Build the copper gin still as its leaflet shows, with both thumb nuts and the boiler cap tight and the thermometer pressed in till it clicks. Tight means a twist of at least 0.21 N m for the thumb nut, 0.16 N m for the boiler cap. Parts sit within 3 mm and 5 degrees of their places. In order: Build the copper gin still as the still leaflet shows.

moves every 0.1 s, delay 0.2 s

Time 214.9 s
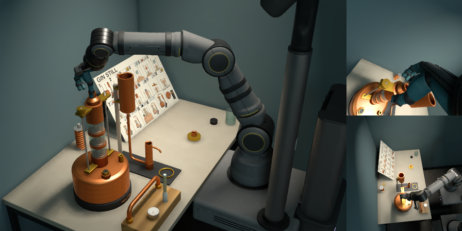C532 R436663550500600500436500577051t512508605i518571605m504571605e531628531

R557511528500478499500
R555520529500477499500
R552529530500476500500
R549535530500476500500
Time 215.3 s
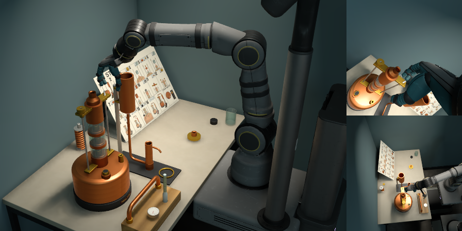C532 R454664558500600499418500558051t512508605i518571605m504571605e551621527

R546540531500476500500
R543543530500477500500
R539546531500476500500
R536549531500476499500
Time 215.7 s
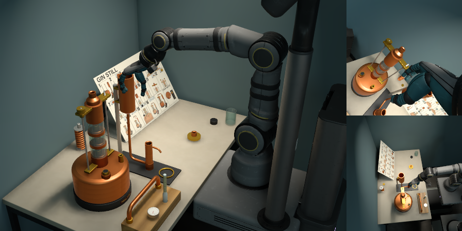C532 R471676568500600499406500534051t512508605i518571605m504571605e563620522

R532551532500476499500
R529553532500476500500
R527555532501476500500
R525556531501476500500
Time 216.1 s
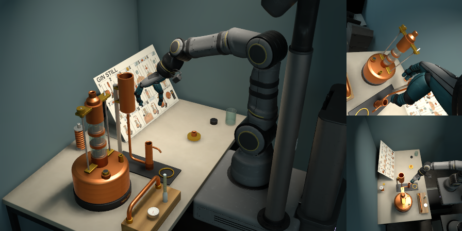C532 R483692577501600499400501507051t512508605i518571605m504571605e562620526

R522554529501477500500
R519551526501477500500
R514543521501480500500
R510534514500483500500
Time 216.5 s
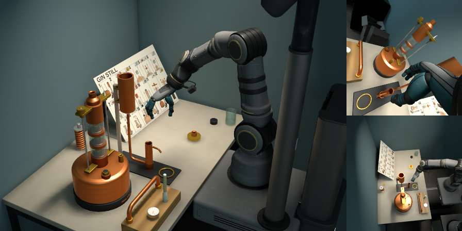C532 R490708586501600499401501484051t512508605i518571605m504571605e551622536

R505520507
R502509503
R501503501500498500500
hold
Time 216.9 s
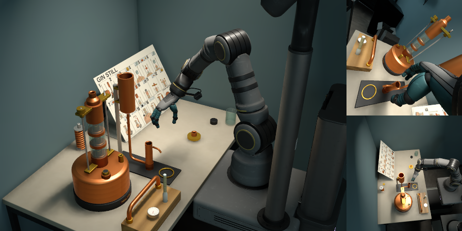C532 R494720592501600499407500464051t512508605i518571605m504571605e542627546

hold
hold
B501498500
B505491500
B510481500
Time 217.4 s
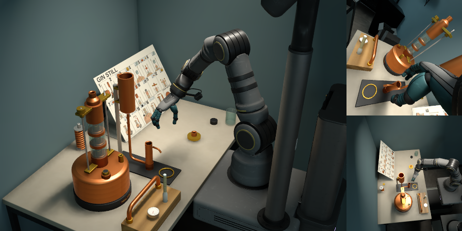C532 R494721592501600499407500463051t512508605i518571605m504571605e542627547

B515472499
B519463499
B523455499
B527449500
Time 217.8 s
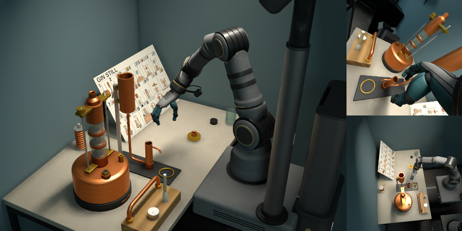C532 R495721600501600500407500463051t512508605i518571605m504571605e542627555

R499500502 B530444499
B531441499
B531439499
B531440499
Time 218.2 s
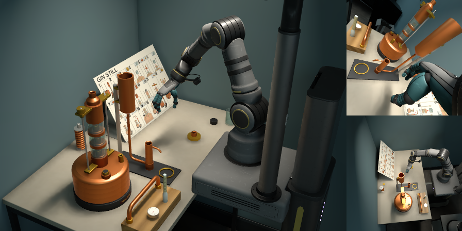C532 R495721623501600500407500463051t512508605i518571605m504571605e542627579

B531442499
B529446499
B525452499
B521459499
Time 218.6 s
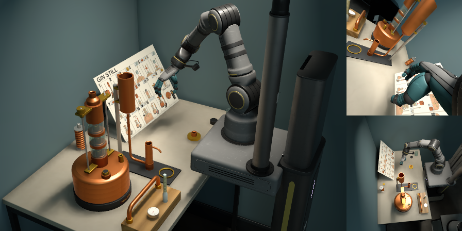C532 R495721653501600499407500463051t512508605i518571605m504571605e543627608

B517467500
B513476500
B507486500
hold
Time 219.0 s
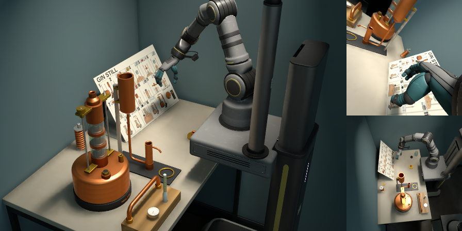C532 R496721674501600499407500463051t512508605i518571605m504571605e543627628

hold
hold
hold
hold
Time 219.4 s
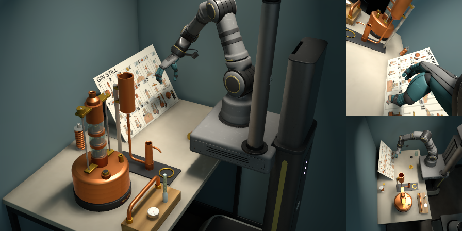C532 R496721677501600499407500463051t512508605i518571605m504571605e543627632

hold
hold
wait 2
R498493492500504500500
R496485482500509500500
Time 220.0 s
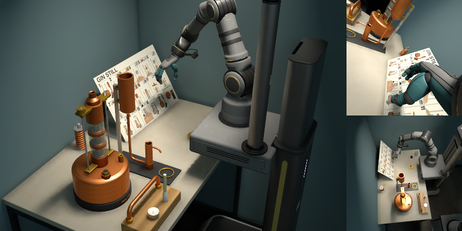C532 R496721677501600499407500463051t512508605i518571605m504571605e543627632

R494475468500515500500
R492468458500520500500
R490464451500523500500
R489462447499524500500
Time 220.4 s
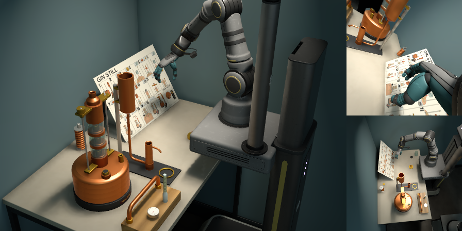C532 R494716671501600500403501474051t512508605i518571605m504571605e547624626

R487463448499524500500
R483464450499524500500
R476466455500524501500
R469469460500524501500
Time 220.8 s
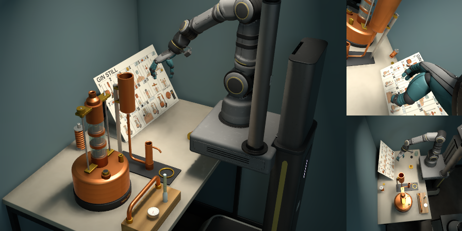C532 R491705655501600499400501497051t512508605i518571605m504571605e564620610

R459475468500523501500
R451481476499521500500
R442488485499519500500
R437494493499517500500
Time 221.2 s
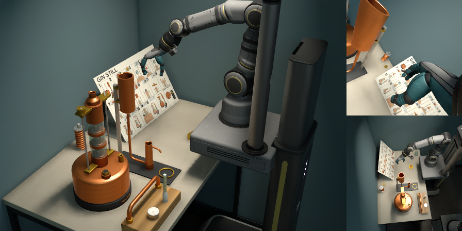C532 R480694641501600500404501527051t512508605i518571605m504571605e571621601

R433499500499516501500
R431503505499514502500
R430507508499512502500
R431511508500510502500
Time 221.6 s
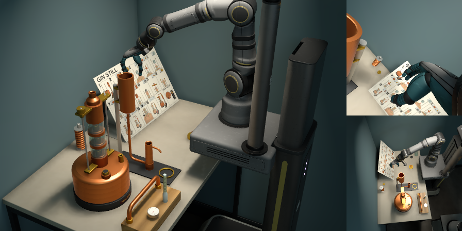C532 R460692638502600499411502545051t512508605i518571605m504571605e557620608

R434517508500508502500
R439523507501506501500
R449531506
R460538505
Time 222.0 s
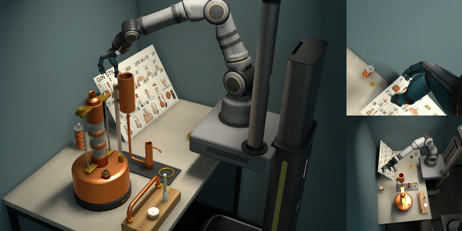C532 R437695641500600498416501554051t512508605i518571605m504571605e539626624

R470549504
R478559503500501501500
R484567503500502501500
R488571502500502500500e471531501
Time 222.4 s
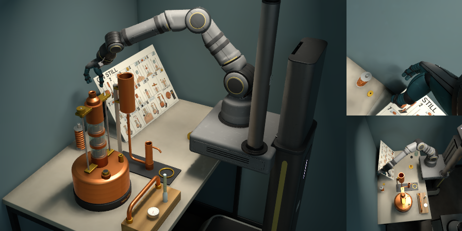C532 R423708642500600499417501556051t512508605i518571605m504571605e523637629

R492572502501502500500e472532499
R495572502501503500500
R496571501
R497570500500503500500
